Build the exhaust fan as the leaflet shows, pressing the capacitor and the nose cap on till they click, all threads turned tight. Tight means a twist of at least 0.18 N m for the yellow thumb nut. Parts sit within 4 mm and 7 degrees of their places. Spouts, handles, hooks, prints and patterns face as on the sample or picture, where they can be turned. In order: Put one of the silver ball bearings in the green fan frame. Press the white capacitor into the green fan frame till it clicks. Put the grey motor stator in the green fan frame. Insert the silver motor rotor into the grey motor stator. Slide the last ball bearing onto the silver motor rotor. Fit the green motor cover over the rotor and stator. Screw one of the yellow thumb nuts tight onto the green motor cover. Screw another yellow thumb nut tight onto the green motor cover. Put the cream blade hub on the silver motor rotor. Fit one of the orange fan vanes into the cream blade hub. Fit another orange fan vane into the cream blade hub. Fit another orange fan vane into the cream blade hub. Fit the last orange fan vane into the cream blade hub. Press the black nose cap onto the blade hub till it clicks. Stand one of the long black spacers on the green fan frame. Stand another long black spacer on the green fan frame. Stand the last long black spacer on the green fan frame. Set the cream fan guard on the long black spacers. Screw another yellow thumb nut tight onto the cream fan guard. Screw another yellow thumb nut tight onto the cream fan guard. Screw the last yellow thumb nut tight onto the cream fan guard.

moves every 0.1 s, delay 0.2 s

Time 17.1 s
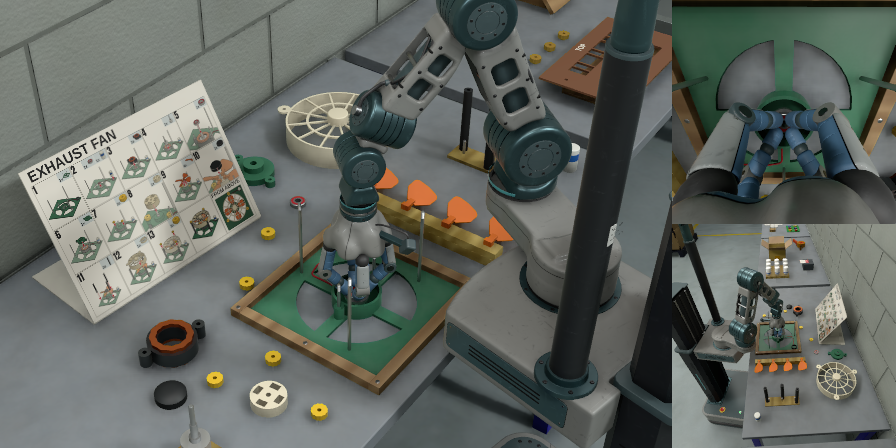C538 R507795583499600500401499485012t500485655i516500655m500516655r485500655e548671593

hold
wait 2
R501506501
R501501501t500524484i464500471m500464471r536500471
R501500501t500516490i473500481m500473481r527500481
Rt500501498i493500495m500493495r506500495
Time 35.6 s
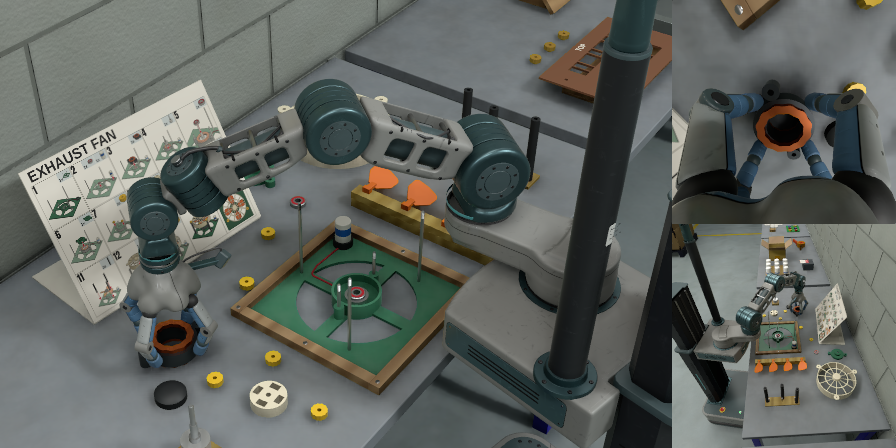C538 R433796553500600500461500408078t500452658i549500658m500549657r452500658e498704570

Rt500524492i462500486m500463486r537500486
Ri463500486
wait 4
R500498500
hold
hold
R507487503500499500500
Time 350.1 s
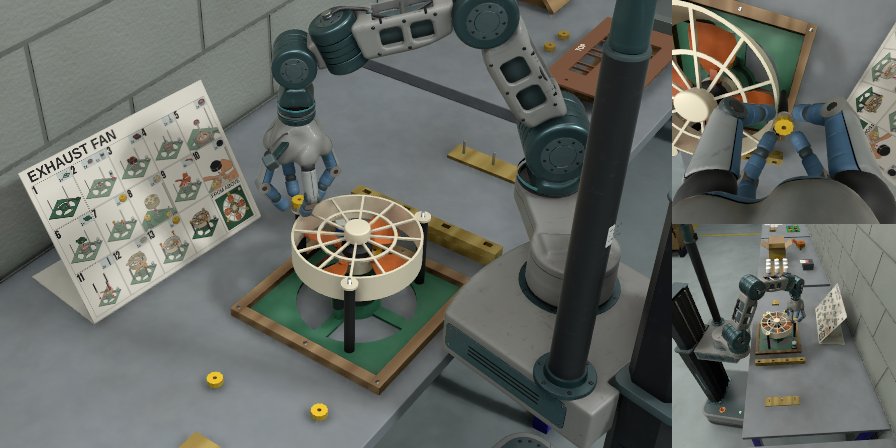C538 R483761601500600500453500588037t500472657i528500657m500528657r472500657e553675602

R499500499500440500500
R500500499500440500500
R501500500500440500500
R500500501500440500500
R500500500500440500500
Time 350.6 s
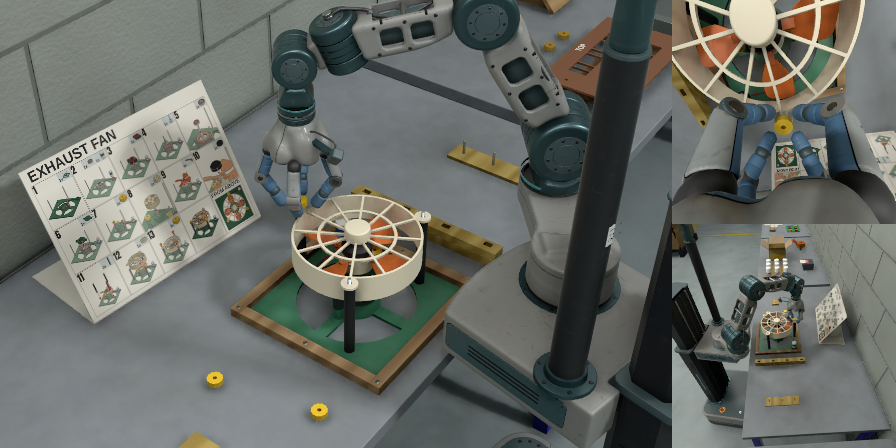C538 R484761601500600500400500498037t500472657i528500657m500528657r472500657e553676602

R500500500500440500500
R500500500500439500500e501504501
R500500500500439500500
R501499500500440500500
R500500500500440500500
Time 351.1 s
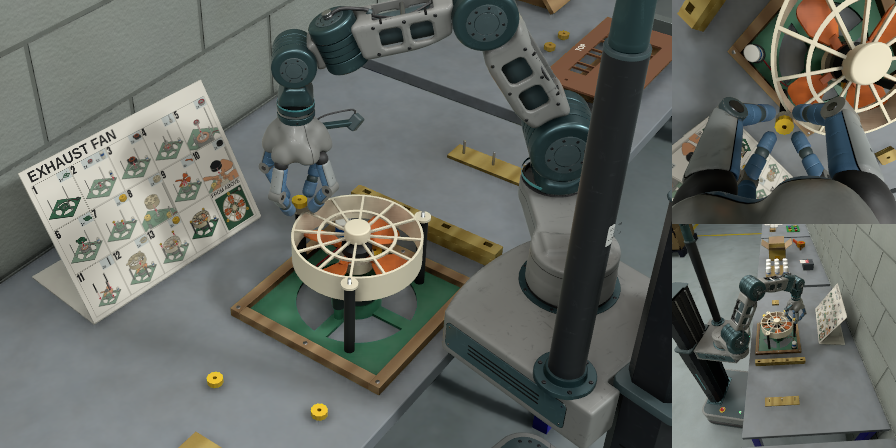C538 R483762601500600500457500410037t500472657i528500657m500528657r472500657e553676602

R499500500500440501500
R500500500500440501500
R500499499500440500500t500503500i497500500m500497500r503500500
R500500499501440500500t500502499i497500499m500496498r505500498
R500500500500444500500t500503500i497500500m500496500r504500500
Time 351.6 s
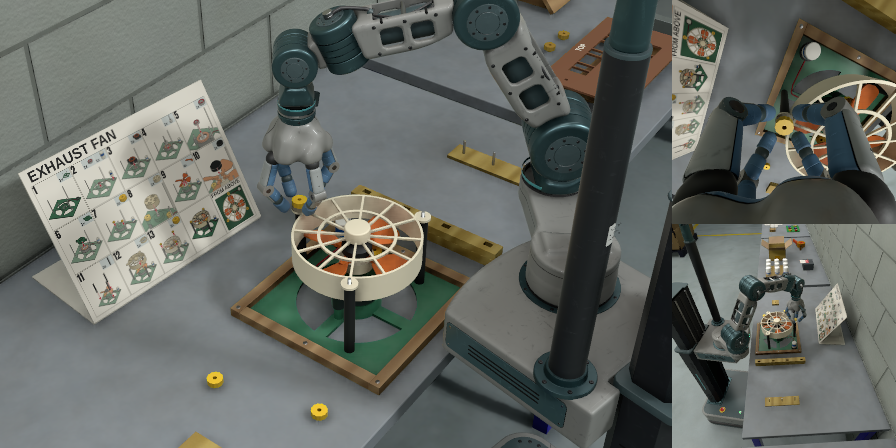C538 R484761601500600500570499428036t500472657i528500657m500528657r472500657e552676602

R501500501500464500500t500510501i490500501m500490501r510500501
R500500501500490500500t500501499i498500499m500497499r502500499
R500500500500522500500t500502500i498500500m500498500r503500500e502504501
R500500500500547500500t500504500i496500500
R500500500500559500500t500503501i497500501m500501501r499500501
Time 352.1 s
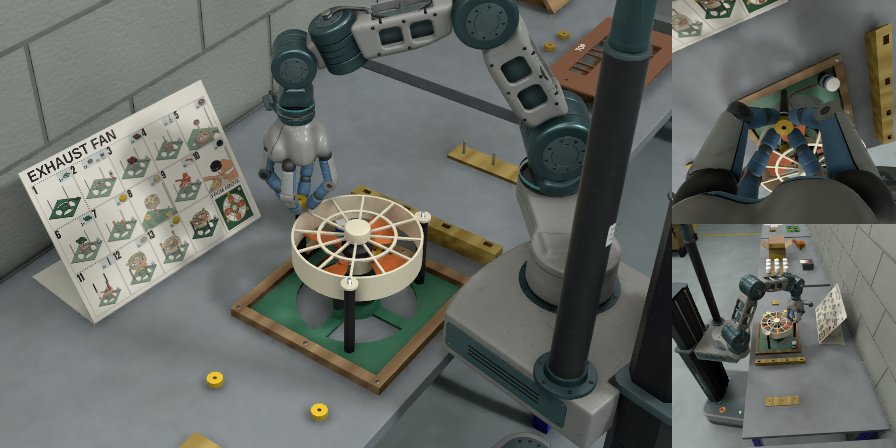C538 R483761601500600500592499462025t500478657i522500656m500521657r479500657e553676602

R499500500500561500500i497500500
R500500500500560500500t500502498i497500498m500496498r505500498
R501500499500560500500t500506497i491500495m500489495r510500496
R500500499500560500500t500509496i486500493m500485493r515500493
R500500500500560500500t500509496i486500493e499501500
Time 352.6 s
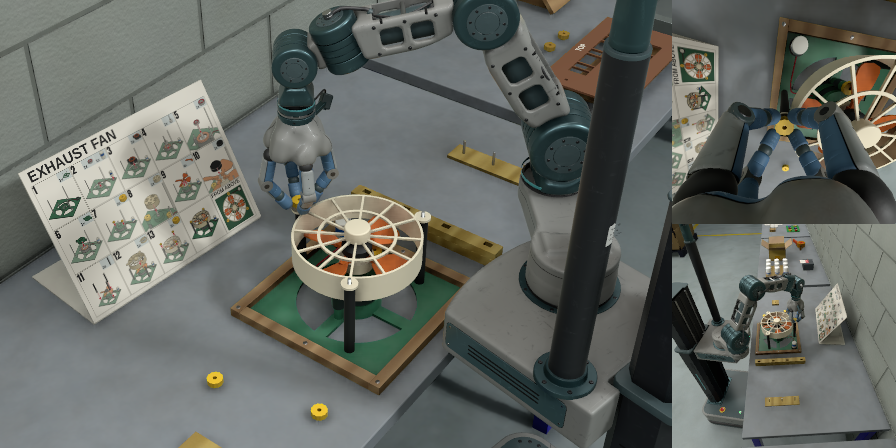C538 R484761601500600500520500402021t500481657i520500657m500521657r480500657e553676602

R500500500500560500500
R500499500500561500500
R500499500500561500500
R500500500500560500500e500504501
R499500500500560500500
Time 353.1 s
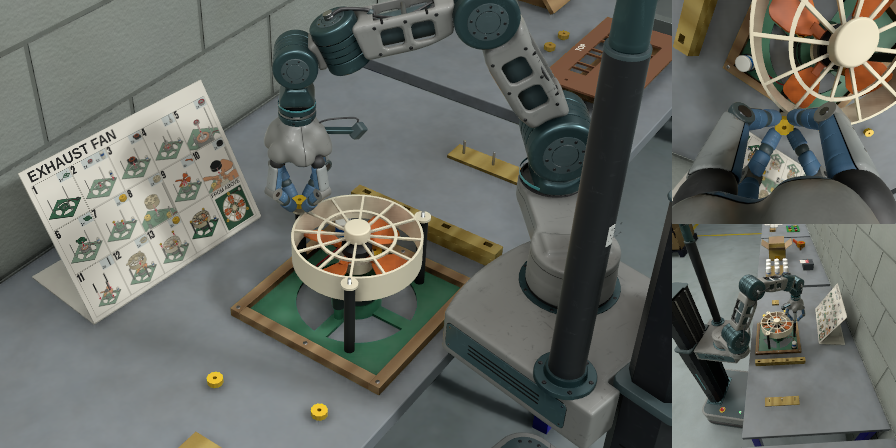C538 R484762601500600500421500439018t500482657i519500656m500519656r481500657e553676602

R500499500499560500500
R499500500499560500500
R499500500500560500500
R500499500500561500500
R500499500500561500500
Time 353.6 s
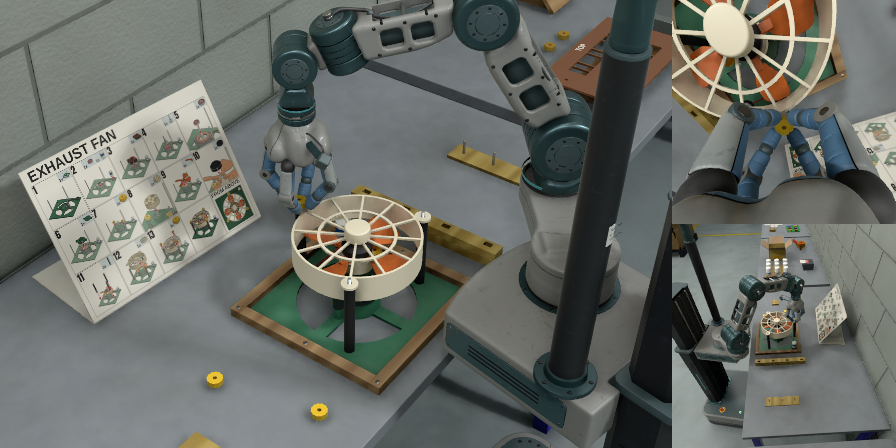C538 R484762601500600500409500542018t500482657i519500656m500519656r481500657e553676602

R500500500500560500500
R500500500500560500500e501503501
R500499501500560500500
R500499501500560500500
R500500500500561500500
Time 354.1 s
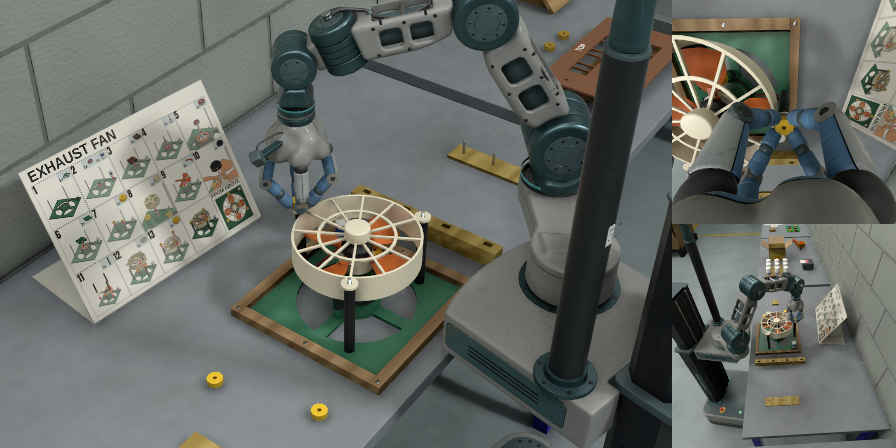C538 R484762601500600500508500600018t500482657i519500656m500519656r481500657e553676602

R500500500500561500500i487499494m501489495r513499494
R500500500500560500500
R500500500501556500500
R500500500501536500500i487499493m501489494r513499493
R500500500500514500500i487499493m501489494r513499493
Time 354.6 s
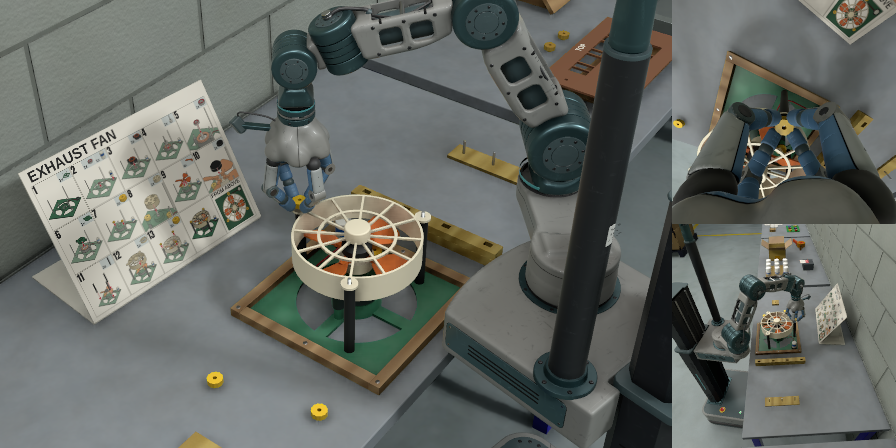C538 R483762601500600500588500548018t500482657i519500656m500519656r481500657e552676602

Ri487499493m501489494r513499493
Ri487499493m501489495r513499494
Rt500506497i490499495m501491496r510499495
Rt500502499i497500499m500497499r503500499
R500499500500495500500t500499500i501500500m500501500r499500500
R500499500500475500500t500497500i503500500m500503500r497500500
R500500500500454500500t500495500i505500500m500505500r495500500e500502500
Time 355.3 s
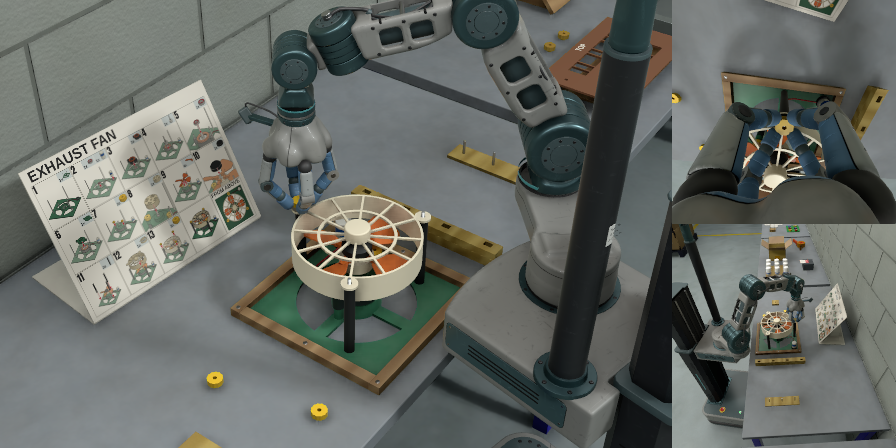C538 R483762601500600500596500528019t500482657i519500656m500520656r481500657e552675602

R500500500500443500500t500491500i508500500m500508500r492500500
R501500500500440500500m500508500
R500500500500439500500t500496501i504500501m500504501
R500500500500439500500m500501501
R500500501500440500500e501503501
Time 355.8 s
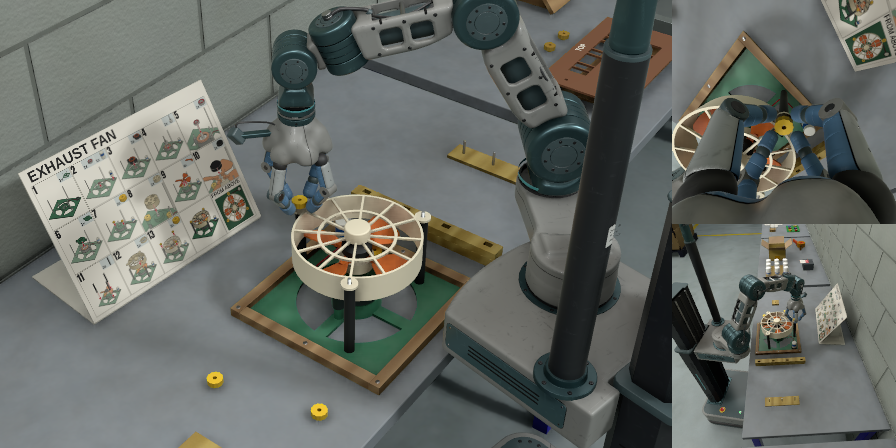C538 R484762601500600500538500592038t500472657i527500657m500529657r473500657e552676602

R500500501500440500500
R501500500500440500500
R500500499500440500500
R500500500500440500500
R500500500500440500500
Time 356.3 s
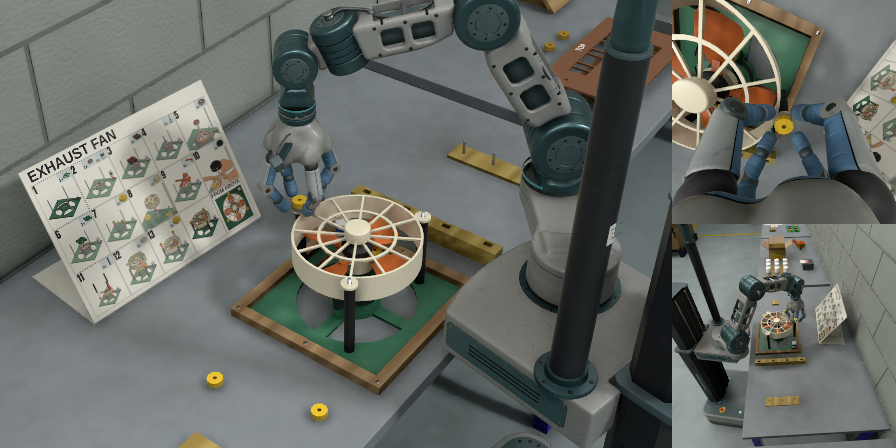C538 R484762601500600500443500582038t500472658i528500658m500529658r472500657e553676602

R500500500500440500500
R500500500500440500500e500504501
R500500500500440500500
R500500500500440500500
R499500500500440500500
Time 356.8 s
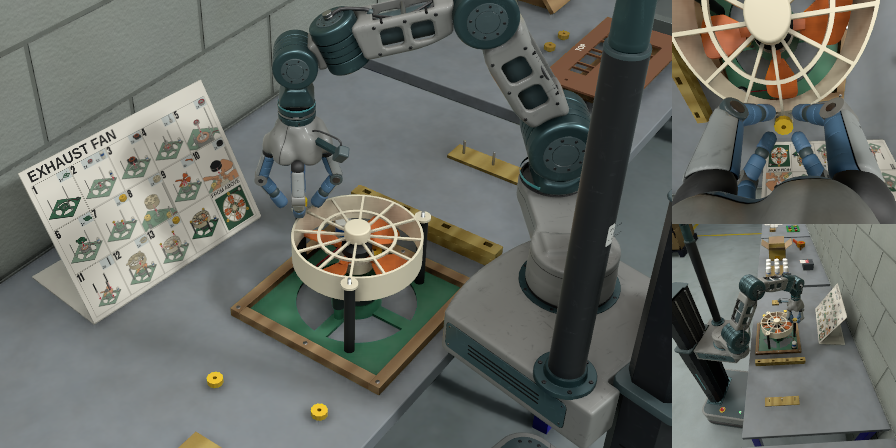C538 R484762601500600500403500476038t500472658i528500658m500529658r472500657e553677602

R500500500501440500500
R501499500501439500500
R500499499500439500500
R500500500500440500500
R500501501500440500500
